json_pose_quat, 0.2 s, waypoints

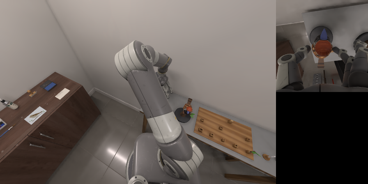R 573 24 991, -2 -3 -100, -56 -83 4, 74, tips 0 -50 176, 30 105 171, 0 47 178, -30 107 171. Base. Camera 12 162 1719, 57 4 -82, 7 -100 0
{"arm": {"position": [0.573, 0.024, 0.991], "rotation": [0.018, 0.955, -0.295, -0.003], "gripper": 0.074, "thumb": [0.000, -0.050, 0.176], "index": [0.030, 0.105, 0.171], "middle": [0.000, 0.047, 0.178], "ring": [-0.030, 0.107, 0.171]}, "base": [0.000, 0.000, 0.000]}

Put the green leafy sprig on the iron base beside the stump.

{"arm": {"gripper": 0.077, "thumb": [0.000, -0.051, 0.176], "index": [0.030, 0.120, 0.160], "middle": [0.000, 0.049, 0.178], "ring": [-0.030, 0.121, 0.161]}}
